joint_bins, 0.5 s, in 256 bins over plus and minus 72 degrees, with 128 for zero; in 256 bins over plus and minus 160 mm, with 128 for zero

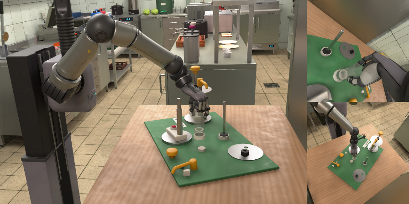R joints 142 13 30 101 99 50 -81, 554 -97 136, 0 0 -100, 87 -49 0, 20, tips 13 16 104, 14 62 105, 5 36 55, -8 34 49. Torso joints 771. Base. Camera 598 -1201 583, -17 93 -34, 98 17 -5

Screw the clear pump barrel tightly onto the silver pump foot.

138 131 137 144 125 117 112 17 128 128 128 128 128 128 128 128 127 128 129 126 128 128 128 128
